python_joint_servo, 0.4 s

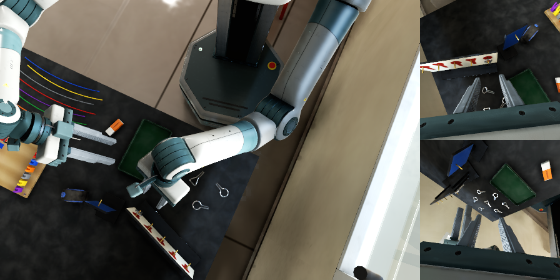R joints 64 52 -49 90 -71 86 103, 633 -257 234, -1 67 -75, -93 -28 -24, 44. L joints 57 -9 -39 79 26 -103 17, 720 -126 170, 35 -21 -91, -52 -85 0, 48. Torso joints 742. Camera 690 12 1036, -18 -3 -98, -23 97 1
right.servo_j([1.112, 0.901, -0.856, 1.573, -1.246, 1.504, 1.793])
right.gripper.move(0.044)
left.servo_j([0.995, -0.163, -0.683, 1.381, 0.449, -1.798, 0.303])
left.gripper.move(0.048)
torso.move(0.742)

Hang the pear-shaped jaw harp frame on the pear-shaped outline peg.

right.servo_j([1.113, 0.901, -0.856, 1.572, -1.246, 1.505, 1.793])
left.servo_j([1.012, -0.120, -0.720, 1.465, 0.521, -1.849, 0.369])
